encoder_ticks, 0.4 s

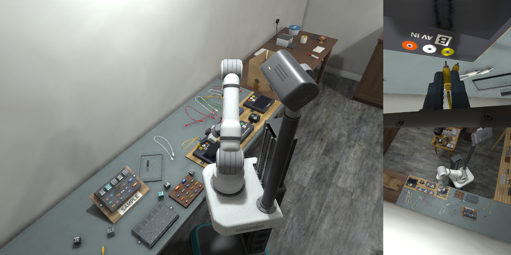R joints 104 43 136 -80 -39 1, 105 -392 94, 57 -26 -78, 41 91 -1, 9. Torso joints 599. Base. Camera 314 731 1279, -9 -73 -68, -99 16 -4
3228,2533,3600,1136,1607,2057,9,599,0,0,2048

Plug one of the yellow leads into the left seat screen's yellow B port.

3236,2546,3596,1132,1593,2059,0,599,0,0,2048
